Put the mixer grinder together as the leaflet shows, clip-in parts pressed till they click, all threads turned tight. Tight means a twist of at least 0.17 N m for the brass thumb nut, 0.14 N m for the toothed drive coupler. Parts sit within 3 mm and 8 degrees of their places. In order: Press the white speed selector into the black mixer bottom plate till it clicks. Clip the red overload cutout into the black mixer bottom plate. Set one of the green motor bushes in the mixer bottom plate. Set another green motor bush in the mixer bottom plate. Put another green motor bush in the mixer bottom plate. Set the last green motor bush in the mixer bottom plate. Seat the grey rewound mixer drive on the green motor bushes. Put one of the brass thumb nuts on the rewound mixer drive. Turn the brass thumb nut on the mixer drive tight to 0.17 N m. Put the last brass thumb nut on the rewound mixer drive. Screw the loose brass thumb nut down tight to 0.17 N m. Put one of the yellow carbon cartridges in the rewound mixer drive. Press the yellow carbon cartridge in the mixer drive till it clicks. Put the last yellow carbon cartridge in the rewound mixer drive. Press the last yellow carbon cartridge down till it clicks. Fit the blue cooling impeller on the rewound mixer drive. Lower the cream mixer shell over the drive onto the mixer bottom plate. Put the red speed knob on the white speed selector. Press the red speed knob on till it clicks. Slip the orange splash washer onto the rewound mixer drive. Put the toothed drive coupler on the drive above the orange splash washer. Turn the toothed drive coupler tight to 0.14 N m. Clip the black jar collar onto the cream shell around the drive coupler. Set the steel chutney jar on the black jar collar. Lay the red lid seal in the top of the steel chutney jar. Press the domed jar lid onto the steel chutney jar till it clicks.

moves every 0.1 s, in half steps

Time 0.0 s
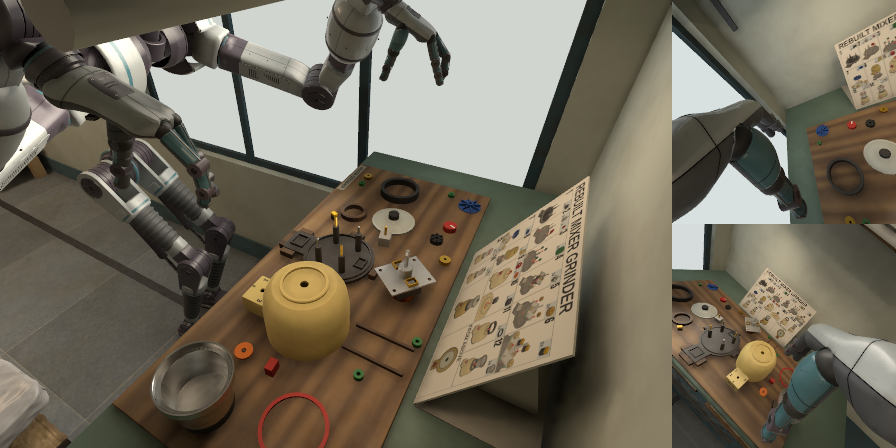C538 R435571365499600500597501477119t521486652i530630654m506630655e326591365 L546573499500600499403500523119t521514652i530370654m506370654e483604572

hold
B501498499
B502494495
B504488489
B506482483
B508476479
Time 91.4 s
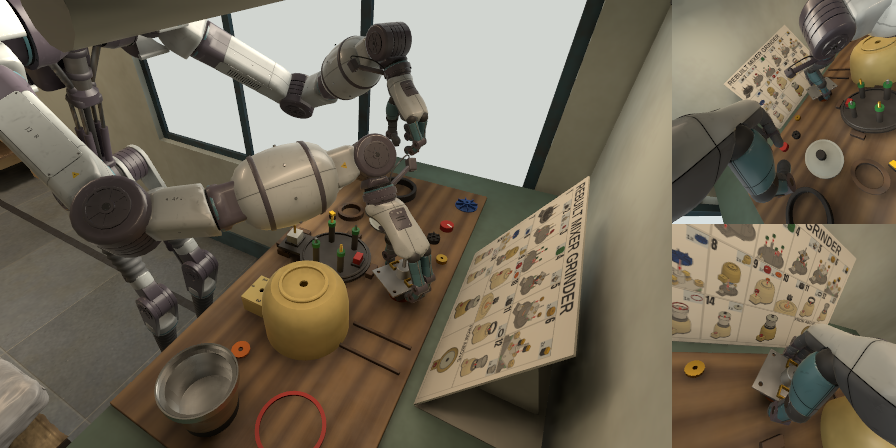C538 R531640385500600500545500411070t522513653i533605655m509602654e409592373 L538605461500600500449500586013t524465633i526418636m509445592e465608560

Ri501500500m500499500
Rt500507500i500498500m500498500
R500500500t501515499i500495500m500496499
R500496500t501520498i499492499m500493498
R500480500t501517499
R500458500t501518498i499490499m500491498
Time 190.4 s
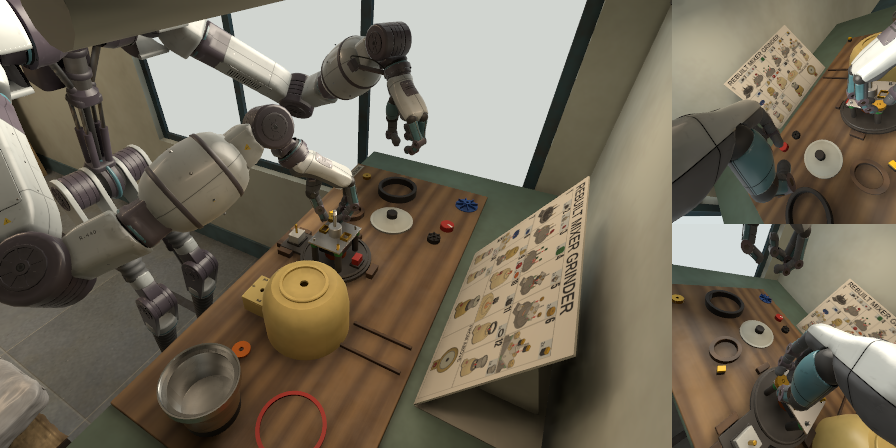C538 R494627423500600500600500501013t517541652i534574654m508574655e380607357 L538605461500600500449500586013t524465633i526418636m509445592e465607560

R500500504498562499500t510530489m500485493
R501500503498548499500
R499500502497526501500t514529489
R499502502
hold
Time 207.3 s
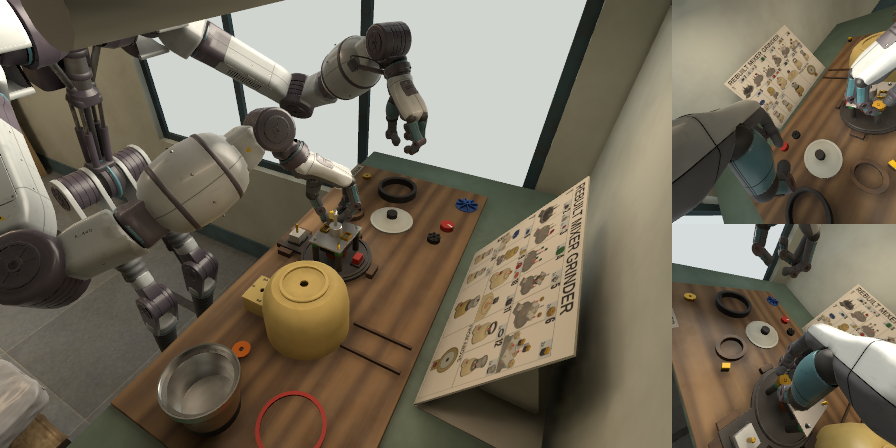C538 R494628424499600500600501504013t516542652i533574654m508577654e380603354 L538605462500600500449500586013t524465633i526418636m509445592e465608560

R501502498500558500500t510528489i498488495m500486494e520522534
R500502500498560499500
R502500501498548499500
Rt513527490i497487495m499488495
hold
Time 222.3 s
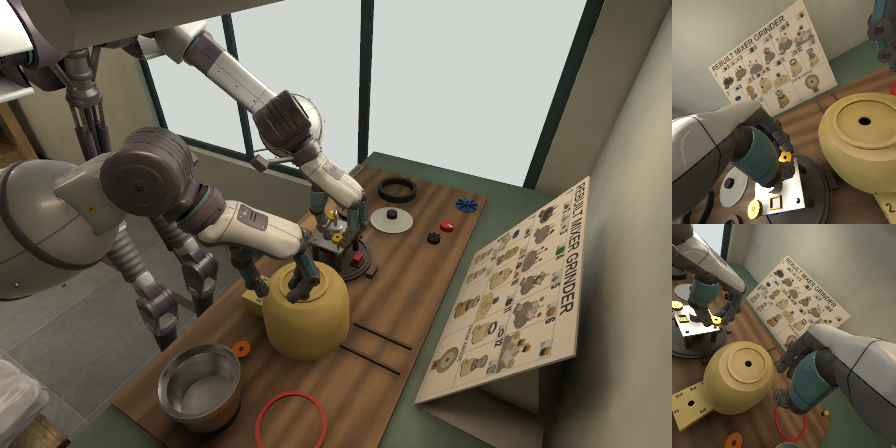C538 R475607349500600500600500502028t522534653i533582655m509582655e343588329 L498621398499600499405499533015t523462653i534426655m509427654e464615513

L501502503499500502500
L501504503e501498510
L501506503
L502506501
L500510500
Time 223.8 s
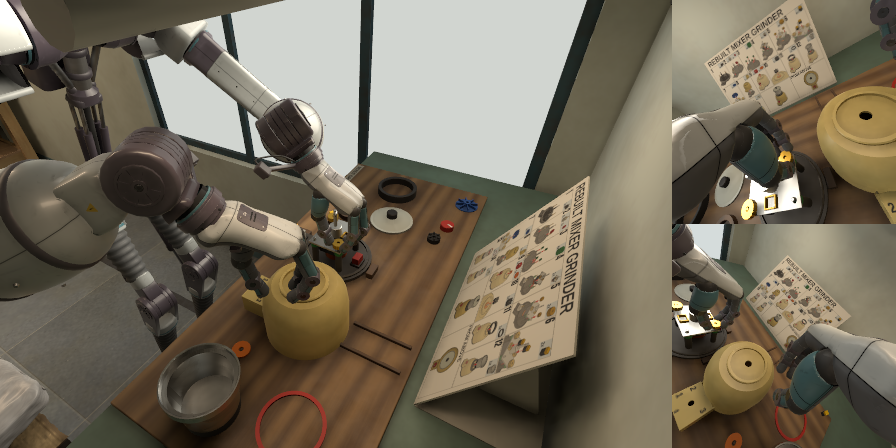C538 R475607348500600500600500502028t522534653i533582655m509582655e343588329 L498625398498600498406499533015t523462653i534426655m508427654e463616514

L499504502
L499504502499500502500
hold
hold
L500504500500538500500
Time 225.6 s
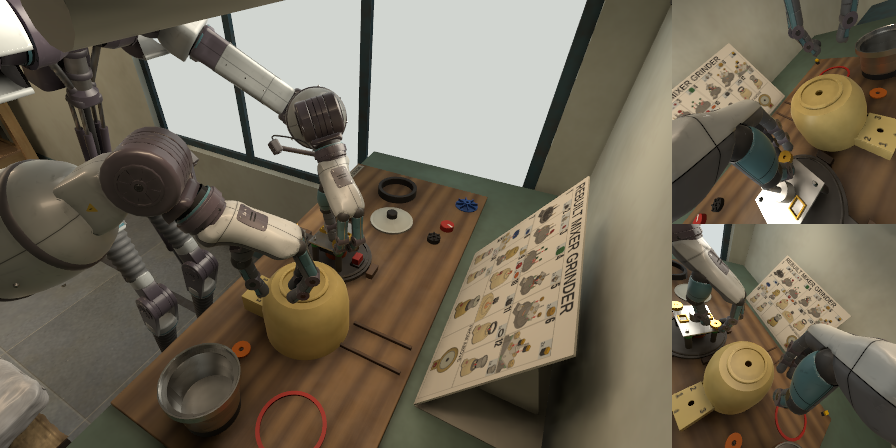C538 R475607348500600500600500502028t522534653i533582655m509582655e343588329 L499625398497600500447499585017t522463653i534424655m508426654e470609528

Lt500501500i500499500m500498500
Lt500505500i500495500m500495500
Lm500495499
Lt500502500m500496500
Lt500499500i500497499m500497500
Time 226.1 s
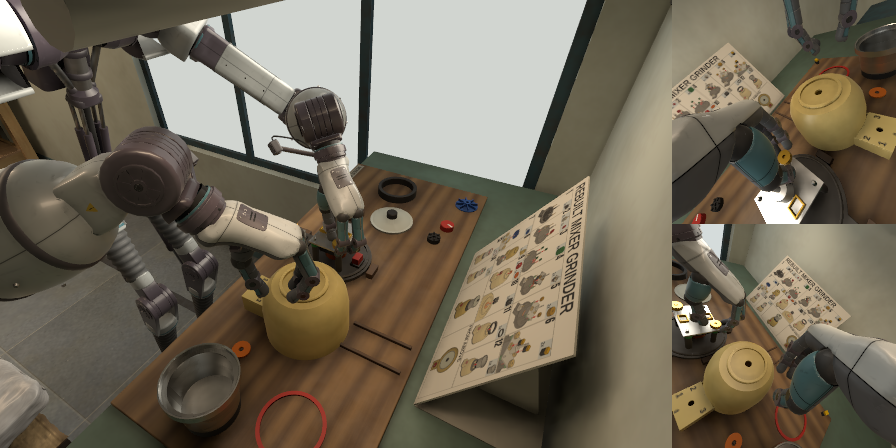C538 R475607348500600500600500502028t522534653i533582655m509582655e343588329 L498626398497600500447498585027t522467653i534419655m508420654e470609528

L499492502499500497500i499499499
L496478503500500496500i499499500
L495472502501500494500m501499500
L497482501t499500500
hold
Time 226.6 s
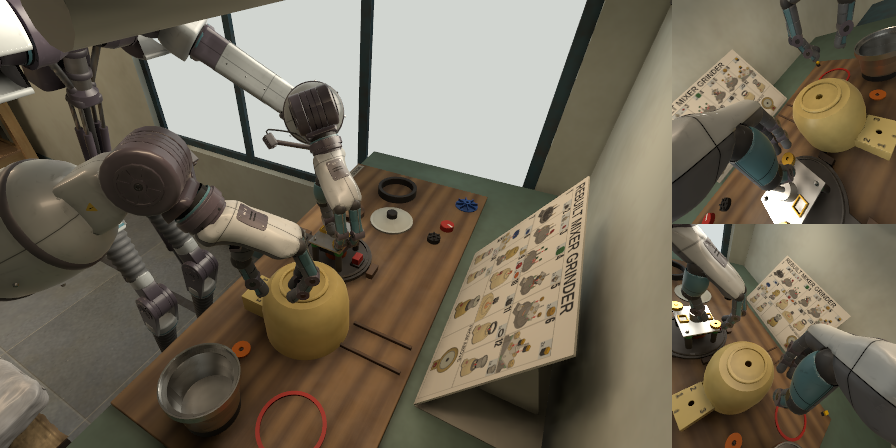C538 R475607349500600500600500502028t522534653i533582655m509582655e343588329 L498621399500600500447500585028t522466653i533418655m509418654e471608528

hold
hold
L498498499500464500500t500499501i500502500m500501501
L497494498500426500500t500496501i500506500m500504501
L493496496498406499500t500492500i500509500m500508500
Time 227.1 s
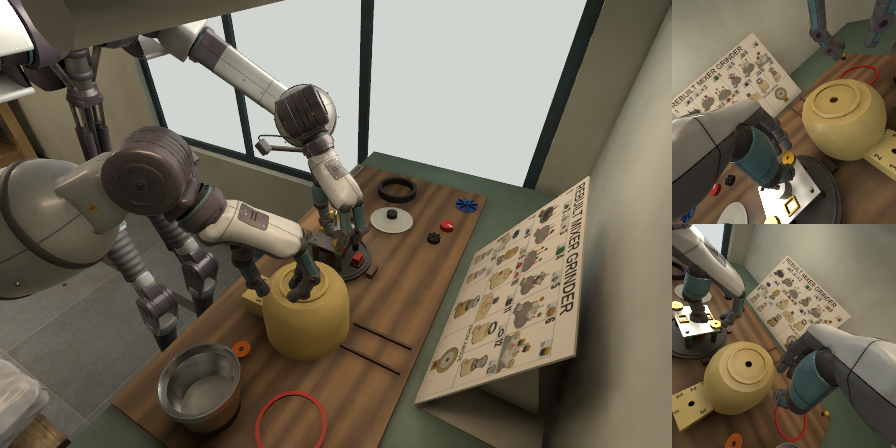C538 R475607349500600500600500502028t522534653i533582655m509582655e343588329 L498621399499600500424499565022t521464654i533422655m509421655e469610524

L497496496499402497500t500494500i500506500m500506500
L497500496502402497500t500494500i500506500m500506500e471518408
L499498497504406497500t500495500m500504500
L499498497504432497500t500497499i500503499m500502499
L498498495501462498500t501492497i499505498m500504498e494494458
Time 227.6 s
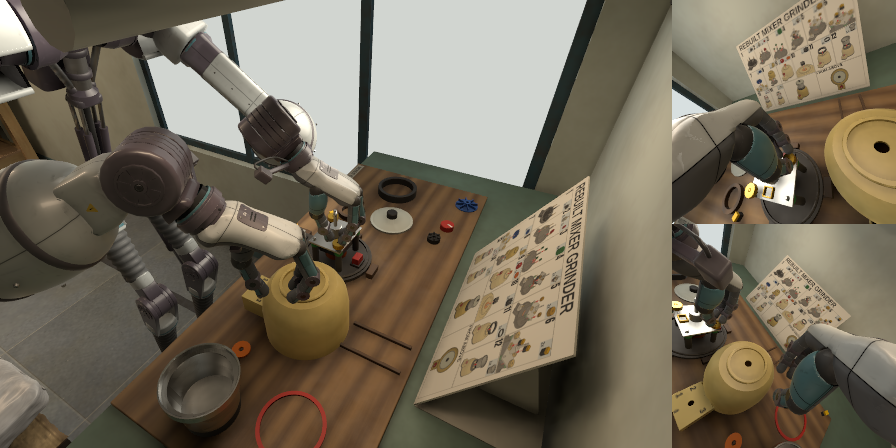C538 R475607348500600500600500502028t522534653i533582655m509582655e343588329 L497621398499600499400499499006t522455653i533430654m509428654e462615504

L496496491499480497500t500499500i500501500m500501500e546444496
L499498497501482498500i500499501e593386522
L507500508503480499500e592378524
L508504511501480503500e560412511
L501504503501482503500e539436496
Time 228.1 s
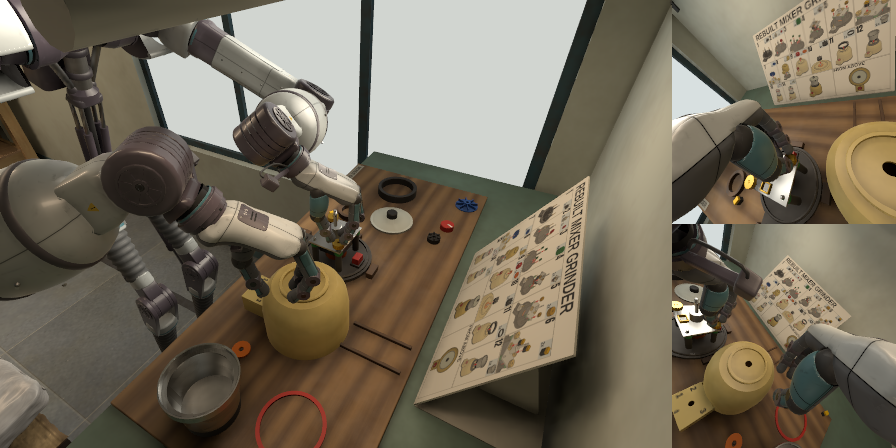C538 R475607349500600500600500502028t522534653i533582655m509582655e343588329 L497621398501600499401500483005t521455653i533430655m509429654e477595506

L498498499501482503500e536432493
L501496498500482500500e533426491
L502498501499482502500e526434490
L500502500499472502500e528420479
L500502500499458502500e530392462
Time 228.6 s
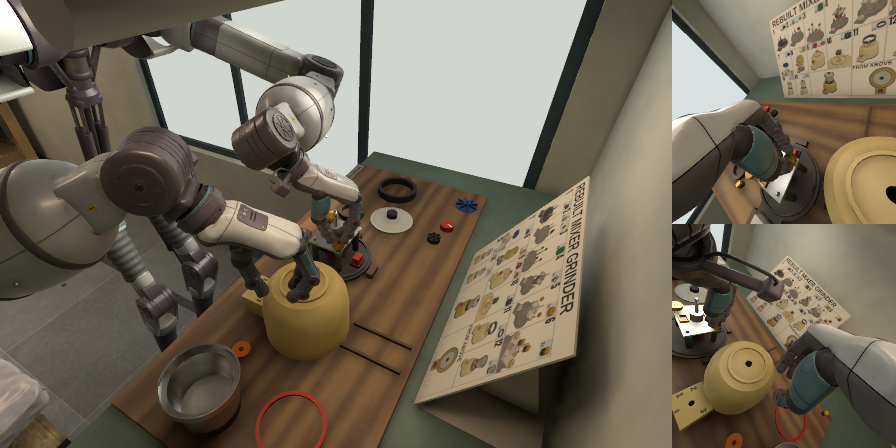C538 R475607349500600500600500502028t522534653i533582655m509582655e343588329 L497621398500600499406500467005t521455653i533430655m509429654e484578503

L501500498500446500500e525378447
L503500499502448501500e513398448
L503508499502468501500e505440466
L500514500502504501500e508452493
L502510501500550500500e521414528
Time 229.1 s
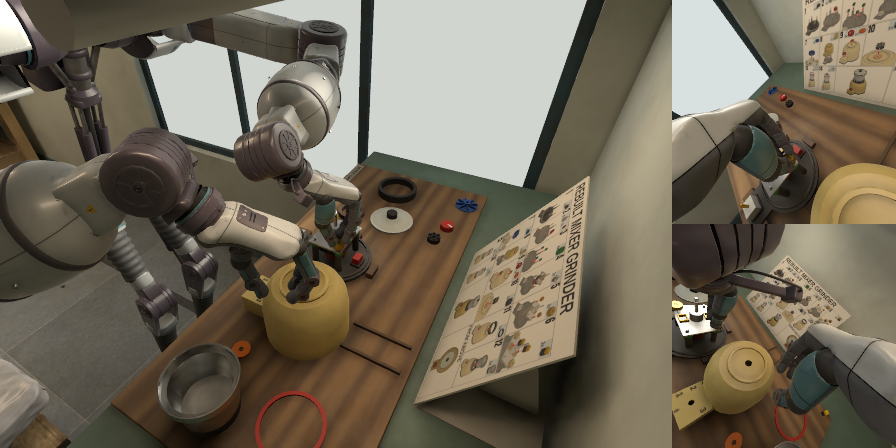C538 R475607348500600500600500502028t522534653i533582655m509582655e343588329 L498622398501600500417501444004t522455653i533430655m509431653e488557494

L499510502499584502500e528402557
L498508503501600503500m500497502e525436583
L498508503501602503500m500496503e521478599
L501508503501604503500m500495503e517488606
L500508504499604502500m501494503e513486604
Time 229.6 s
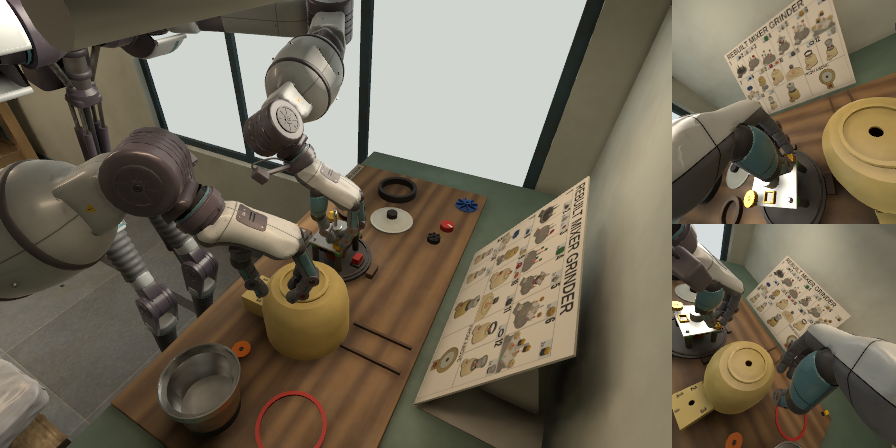C538 R475607349500600500600500502028t522534653i533582655m509582655e342588329 L497623398500600501403500524003t522455653i533429655m508433653e494542513

L500508504499604502500t499500500i501501499m501493504e509486599
L500510504499602502500m501493504e506486592
L501510503499604502500t498500500m501492504e501472572
L501506503498590503500m501492505e500444541
L502496501498552503500t499500500i499501500m501491505e498440515
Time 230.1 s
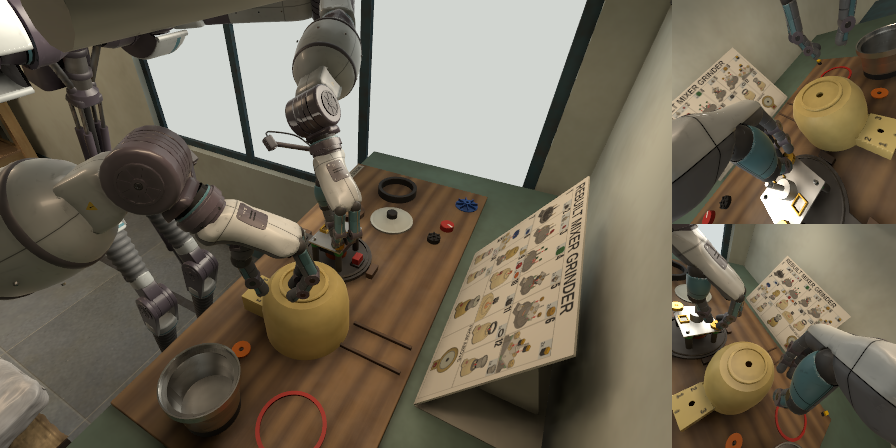C538 R475607349500600500600500502028t522534653i533582655m509582655e343588329 L498622399500600501451500587004t520455653i535429655m509431654e495533530

L500490500499506502500t501500500e498462499
L499492497500460500500m500491504e500494484
L498498499498430499500m500497501e501514466
L497502498498410499500m499504498
L499496497499402497500m500506497e497518423
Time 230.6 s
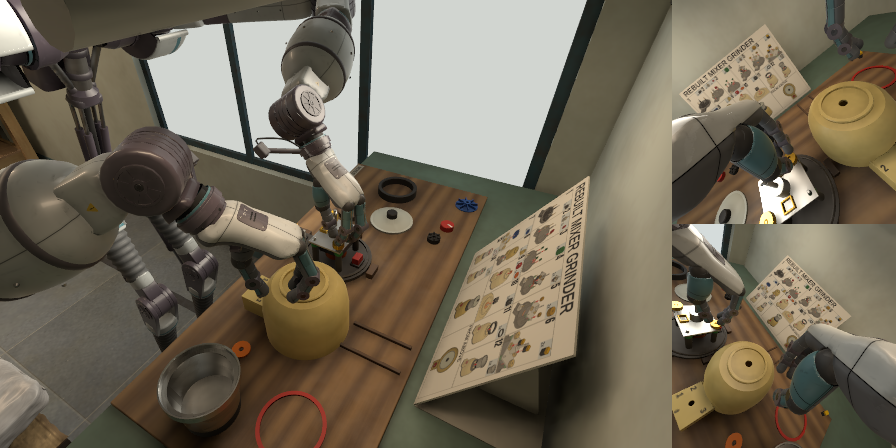C538 R475607349500600500600500502028t522534653i533582655m509582655e343589329 L498621399499600499416500555006t521454653i534430654m509426656e495531525

L498498495501400498500
L498500495502400497500e489518397
L498502495504400497500
L497500496504400497500e480526397
L497502496503400499500e477532402
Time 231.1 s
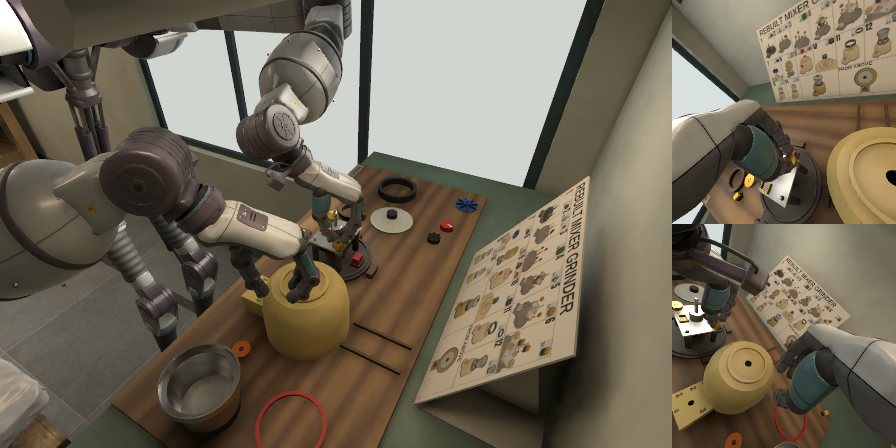C538 R475607348500600500600500502028t522534653i533582655m509582655e343588329 L498621398500600498404499472005t521454653i534430654m509429655e492537503

L497504496503406499500e477508407
L499512497503438499500e482498433
L498516499503480499500e492494470
L500512500503534499500e505486516
L497510501502574501500e515476552
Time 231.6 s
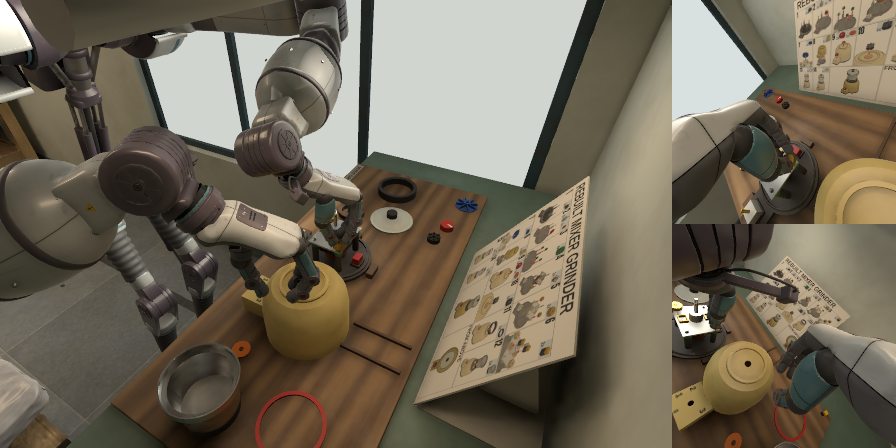C538 R475607348500600500600500502028t522534653i533582655m509582655e343588329 L498623398501600500412500452004t522454653i534430654m509431653e490536492

L497510501500598500500m500499501e521484581
L499510502499602502500
L501508503499604502500t499501500m500496502
L501508503499604502500i500499500m500495503e515484600
L498508503499604502500e510482597
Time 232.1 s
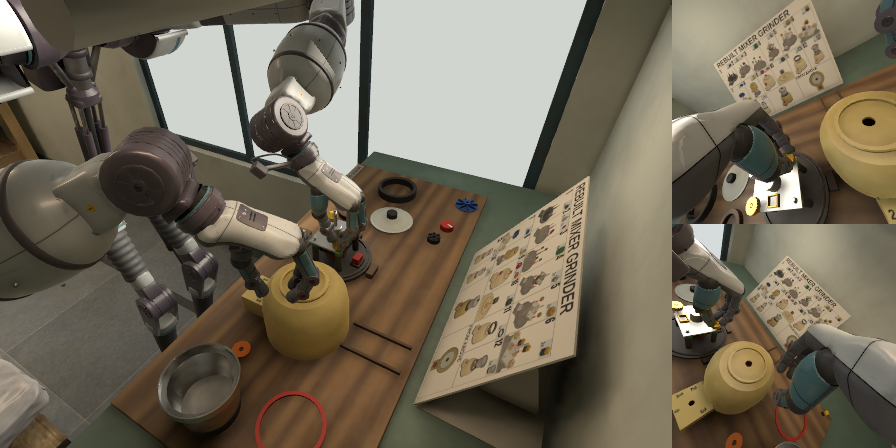C538 R475607349500600500600500502028t522534653i533582655m509582655e343588329 L498623398500600500407500536003t522454653i533429654m509432653e494531513

L498508503499602502500m500494504e506484588
L501510503499598502500t499501500e502486574
L501510503499592502500i500501500m501493504e500482553
L501510503499566502500m501492504
L502510501499534502500m501492504
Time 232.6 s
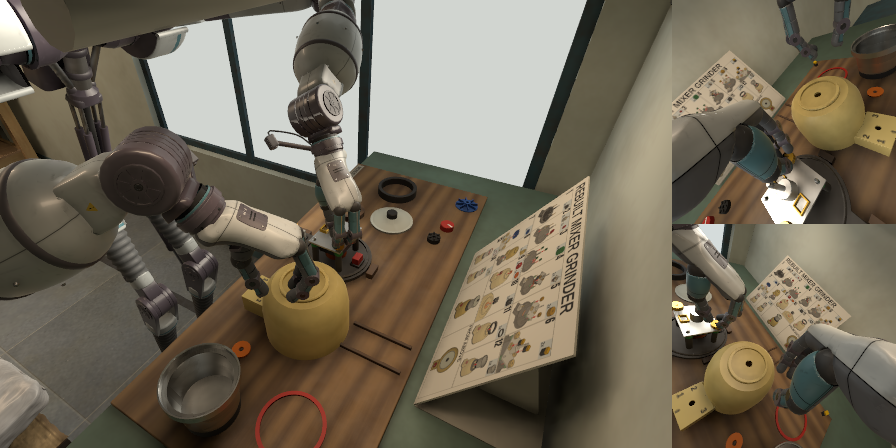C538 R475607349500600500600500502028t522534653i533582655m509582655e343588329 L498622399501600500452500588005t521455653i534428655m509432653e494525528

L500510500t500499500i500502500m501491505
Lm501491505
Lm501490505
hold
L500506500i500502499m501490504
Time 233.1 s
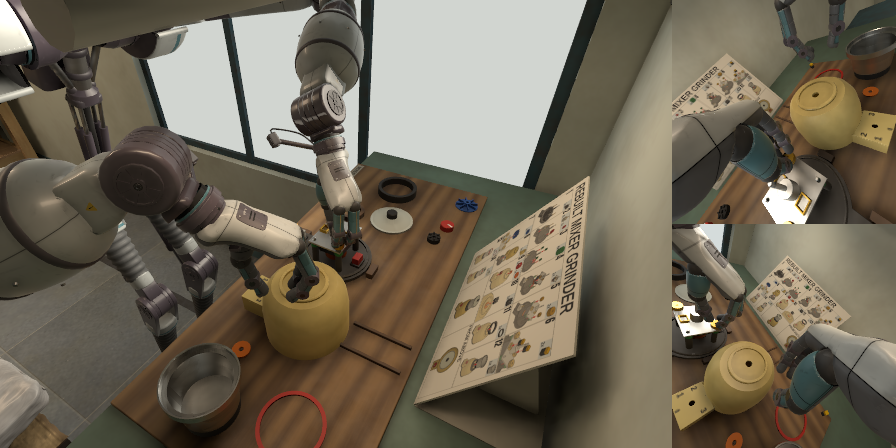C538 R475607349500600500600500502028t522534653i533582655m509582655e343588329 L498622399501600500454500589004t521454653i534429655m509431654e494525529

L500498500m502489505
L498494499500482500500i499502499e502514501
L499494497500448500500m501491504
L497500498500420500500i499500500m500499500
L498498495499406497500i500499500m499506497e498524437
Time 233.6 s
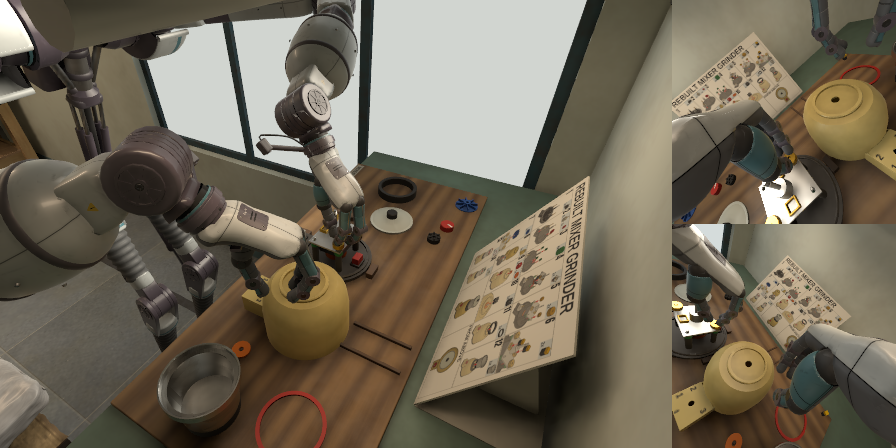C538 R475606349500600500600500502028t522534653i533582655m509582655e343589329 L498621399499600500424499565008t521455653i533430654m510422658e495529527

L497500496499402497500m499508496
L497498494502400497500e492516404
L497502496503398499500
L498500495502398497500e483524394
L499502497502400497500
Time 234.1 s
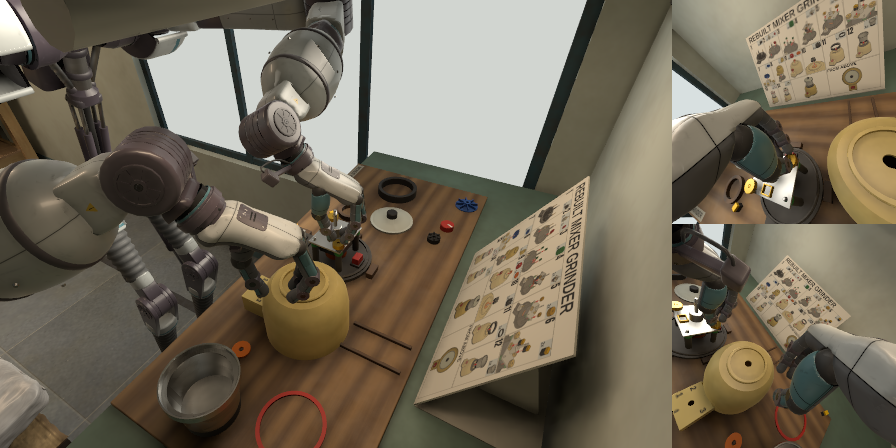C538 R475607348500600500600500502028t522534653i533582655m509582655e343588329 L498621398500600498401500483005t521455653i533430654m509429655e493535506

L497502496504400497500e477532402
L497508498503414499500e478522417
L497514496503450499500e485510446
L501514498503496499500e496498486
L499512502503548499500e509484528
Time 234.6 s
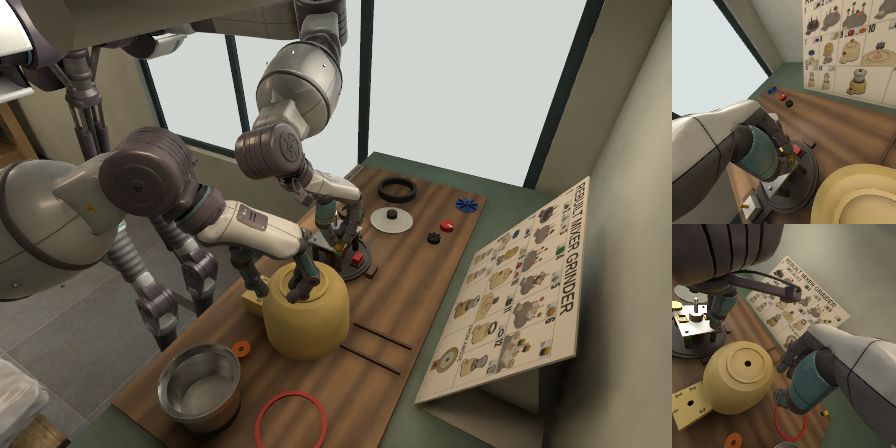C538 R475607348500600500600500502028t522534653i533582655m509582655e343588329 L498623398501600500417500444004t521454653i533430654m509430653e489539491

L499510502502584501500e518472563
L499510502501600503500e520468582
L499510502501602503500t500501500m500497502e519470593
L498510503499604502500e518476599
L498510503499604502500m500496503e515482600
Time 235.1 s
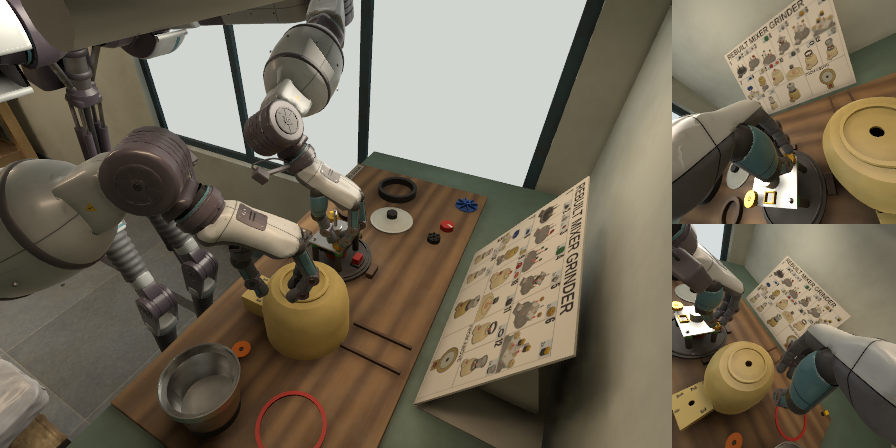C538 R475607349500600500600500502028t522534653i533582655m509582655e342588329 L498623398501600501403501524003t523454653i533429654m509432653e493531509

L500510504499604502500t498502500e510488597
L500510504499602502500t498502501m501495504e506488588
L501510503499598502500m501494504e502484570
L501510503501588503500i500501500m501493504e498466540
L499500502498556503500t500499500m501492505e495462520
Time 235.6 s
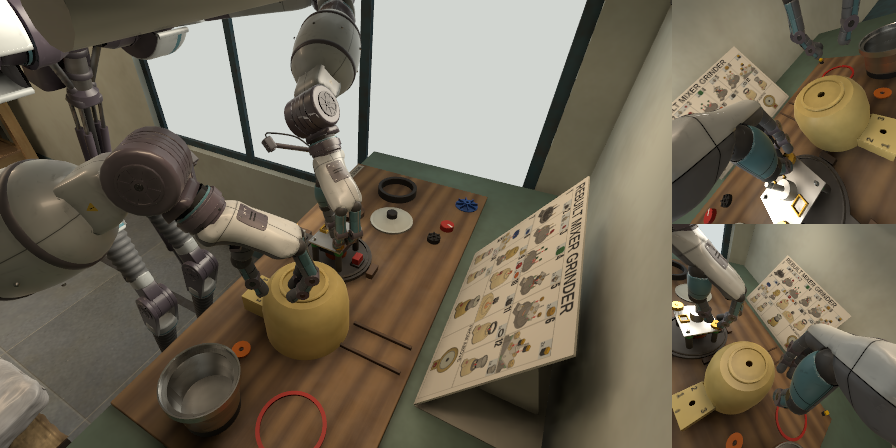C538 R475607349500600500600500502028t522534653i533582655m509582655e343589329 L498622399501600501450500587005t521456654i534428655m509432653e494524527

L497492501499514502500e499488511
L498494499499462502500m500492504e505552507
L498498499500424500500m500495501
L501500498498404499500m500497500
L499500497499400497500m500500499
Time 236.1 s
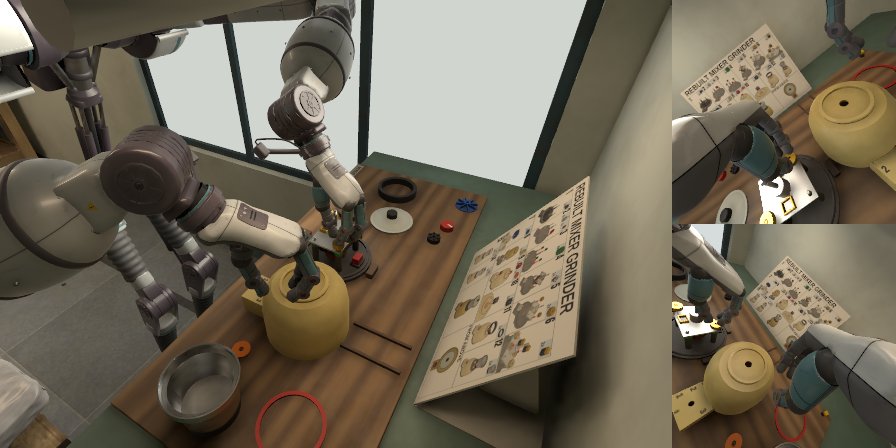C538 R475606349500600500600500502028t522534653i533582655m509582655e343588329 L498621399499600500416500554008t521455654i534430655m509424657e495531524

L498500495499398497500m500504498e493524409
L498500495501398498500m500505498
L498500495502398497500e483508392
L497502498504400497500e480508393
L499498497504400497500
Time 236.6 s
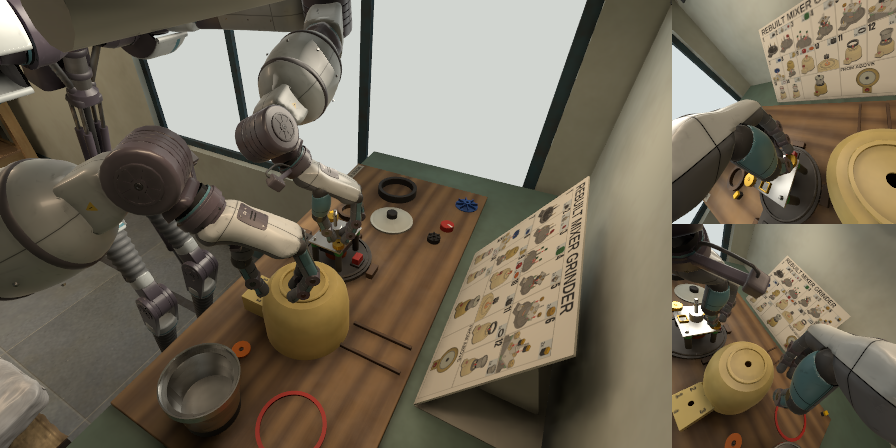C538 R475606348500600500600500502028t522534653i533582655m509582655e343588329 L498621398500600498405500470005t521455654i534430655m509429655e492535502

L499506497503408499500
L499514497503442499500
L499516497503486499500
L499514502503538499500
L497512501502578501500
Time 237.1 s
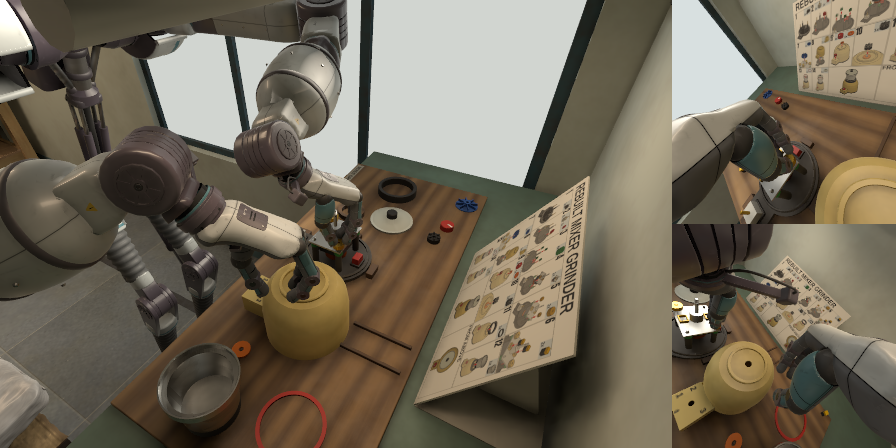C538 R475607349500600500600500502028t522534653i533582655m509582655e343588329 L498623398501600500411501454004t521455654i534430655m509431653e490541493

L497512501501598503500e522472583
L499510502499602502500e521470594
L499510502499604502500e518474599
L499510502499604502500m500496502e514480602
L498510503499604502500t499501499m500495503e510484597
